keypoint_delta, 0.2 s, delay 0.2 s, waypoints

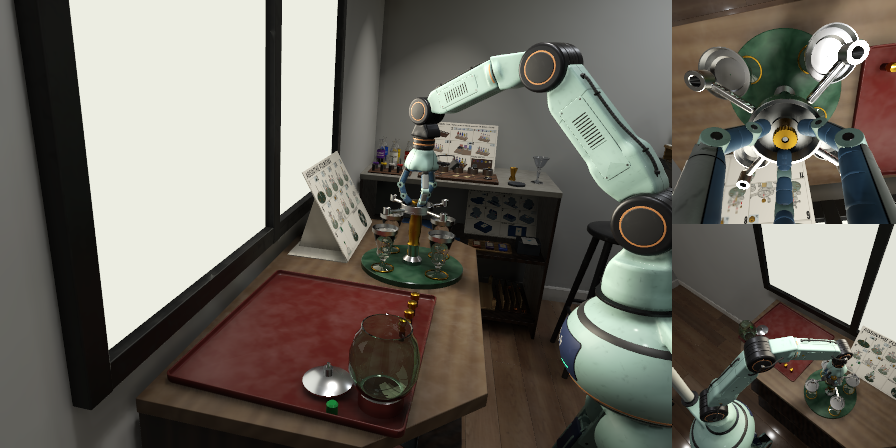R 251 354 1345, 0 100 0, -80 0 -60, 36, tips 0 -26 146, 22 13 147, -22 13 146. Base. Camera 562, 1 31 95, 100 -4 0

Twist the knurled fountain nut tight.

R499500500458500512543500487t500505500i496497500m504497500 B500500500
